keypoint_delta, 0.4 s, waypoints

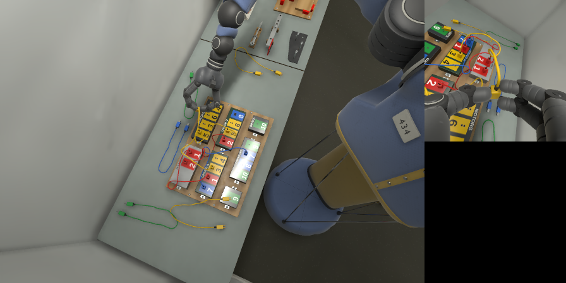R -106 905 442, -40 70 -59, -91 -38 17, 9, tips 0 -17 159, 15 15 160, -15 14 161. Base. Camera 2005, -5 95 32, 100 5 0

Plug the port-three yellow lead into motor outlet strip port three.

R520629521470472488488487499t500518488i500485492m500483489 B500500500
